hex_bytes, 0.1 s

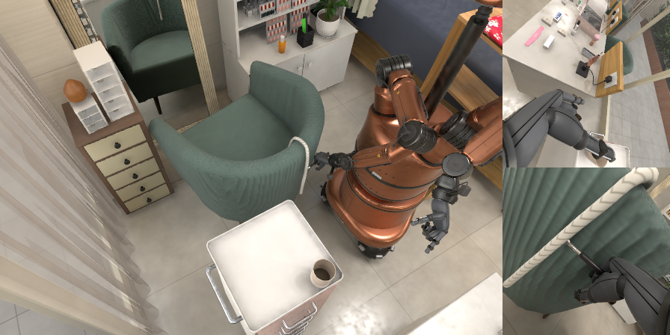R 261 1360 880, -21 98 5, -63 -17 76, 0, tips 12 30 105, 19 38 45, 4 37 42, -10 36 44. L 441 922 364, -84 20 -51, -49 -68 54, 61, tips 13 11 103, 13 -89 104, 5 -36 62, -8 -34 56. Camera 1971, -2 84 54, 100 3 0

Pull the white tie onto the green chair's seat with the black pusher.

8328037F67FA8267F4FED8008008008008008008008008008008008008008008008008008003E1800800800800800800800800800800800800
